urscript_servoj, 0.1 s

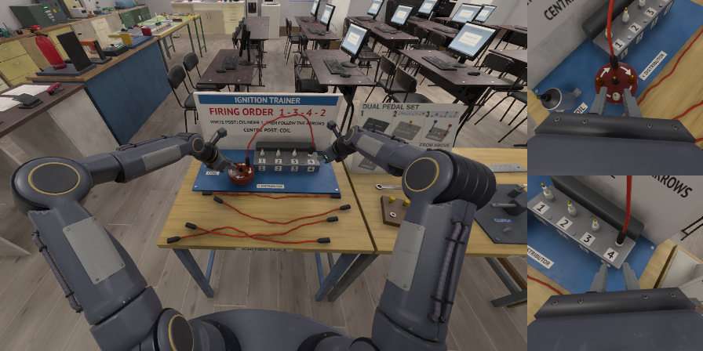R joints -2 47 -4 66 5 33 126, 723 -185 933, 56 27 -78, 63 -75 20, 28. L joints 31 42 43 84 -36 36 145, 639 188 933, 50 -38 -78, -74 -66 -15, 29. Torso joints 452. Base. Head 5 45. Camera 55 7 1469, 70 6 -71, 8 -100 0
servoj([-0.0293, 0.8138, -0.0732, 1.1458, 0.0804, 0.5831, 2.2029]) # right
rq_move(191) # right
servoj([0.5346, 0.7299, 0.7490, 1.4714, -0.6348, 0.6213, 2.5333]) # left
rq_move(187) # left
set_torso([0.452])
set_base([0.000, 0.000, 0.0000])
set_head([0.0835, 0.7843])

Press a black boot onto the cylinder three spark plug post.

servoj([-0.0870, 0.7985, -0.1440, 1.1292, -0.0032, 0.7203, 2.1921]) # right
rq_move(188) # right
servoj([0.4972, 0.6960, 0.7254, 1.4210, -0.6579, 0.7985, 2.4779]) # left
set_base([0.000, 0.000, 0.0003])
